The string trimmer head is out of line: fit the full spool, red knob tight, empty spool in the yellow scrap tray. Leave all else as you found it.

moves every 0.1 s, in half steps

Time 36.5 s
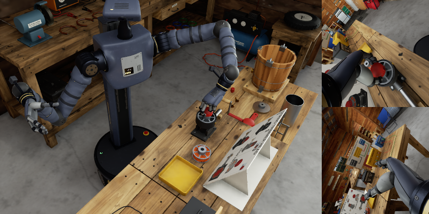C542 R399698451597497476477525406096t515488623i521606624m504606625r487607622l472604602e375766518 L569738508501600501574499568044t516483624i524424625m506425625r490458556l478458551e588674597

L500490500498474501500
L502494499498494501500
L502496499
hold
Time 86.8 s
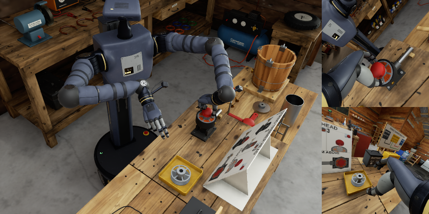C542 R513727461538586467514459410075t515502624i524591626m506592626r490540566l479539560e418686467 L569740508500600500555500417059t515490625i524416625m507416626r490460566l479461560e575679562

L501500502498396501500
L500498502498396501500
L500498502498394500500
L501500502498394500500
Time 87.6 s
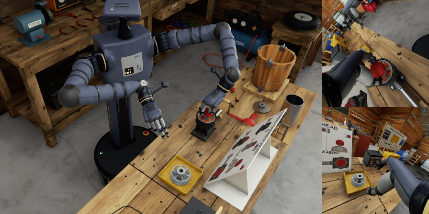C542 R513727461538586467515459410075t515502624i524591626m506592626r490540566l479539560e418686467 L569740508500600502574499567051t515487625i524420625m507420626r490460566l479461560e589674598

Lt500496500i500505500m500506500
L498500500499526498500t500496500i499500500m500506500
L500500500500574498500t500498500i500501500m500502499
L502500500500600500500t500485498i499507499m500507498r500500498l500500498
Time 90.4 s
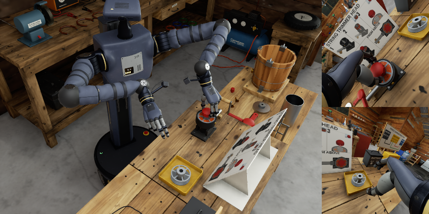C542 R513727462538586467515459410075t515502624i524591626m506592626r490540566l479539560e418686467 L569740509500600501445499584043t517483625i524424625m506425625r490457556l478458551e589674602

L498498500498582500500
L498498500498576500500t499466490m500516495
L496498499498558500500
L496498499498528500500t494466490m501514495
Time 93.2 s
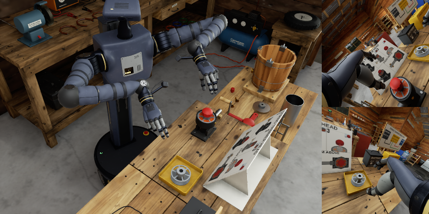C542 R513727461538586467514459410075t515502624i524591626m506592626r490540566l479539560e418686467 L566709513525586456471550582085t515503625i524403626m507403625r490460566l478462559e589678624

hold
hold
hold
hold
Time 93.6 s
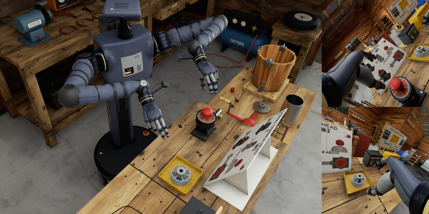C542 R513727461538586467514459410075t515502624i524591626m506592626r490540566l479539560e418686467 L566709513525587457471549582085t515503625i524403626m507403625r490460566l478462559e589678624

hold
hold
hold
hold
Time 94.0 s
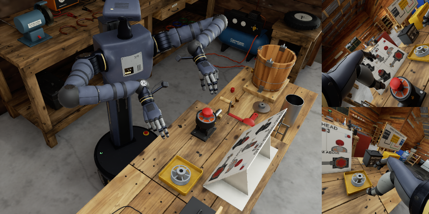C542 R513727461538586467514459410075t515502624i524591626m506592626r490540566l479539560e418686467 L566709513525587457471549582085t515503625i524403626m507403625r490460566l478462559e589678624

done
